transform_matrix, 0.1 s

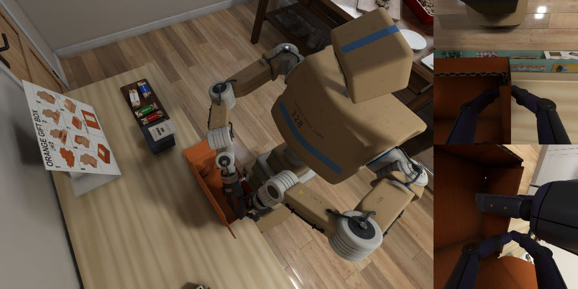R 461 107 941, 12 72 -68, -19 69 70, 0, tips 0 2 139, 0 13 148. L 413 110 884, 17 -4 -98, -5 100 -5, 6, tips 0 13 146, 0 -9 146. Base. Camera 649 171 1781, -28 -38 -88, -86 51 6
right matrix: -0.975 -0.188 0.121 0.461 -0.044 0.693 0.720 0.107 -0.219 0.696 -0.684 0.941; gripper: 0.000; thumb: 0.000 0.002 0.139; index: 0.000 0.013 0.148
left matrix: -0.984 -0.046 0.174 0.413 -0.054 0.998 -0.042 0.110 -0.172 -0.051 -0.984 0.884; gripper: 0.006; thumb: 0.000 0.013 0.146; index: 0.000 -0.009 0.146
base: 0.000 0.000 0.000

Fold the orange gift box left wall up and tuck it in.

right matrix: -0.976 -0.184 0.113 0.456 -0.052 0.707 0.705 0.100 -0.210 0.682 -0.700 0.940; gripper: 0.054; thumb: 0.000 -0.053 0.148; index: 0.000 0.022 0.147
left matrix: -0.984 -0.046 0.173 0.413 -0.054 0.998 -0.042 0.110 -0.171 -0.051 -0.984 0.885; gripper: 0.000; thumb: 0.000 0.003 0.142; index: 0.000 0.002 0.141
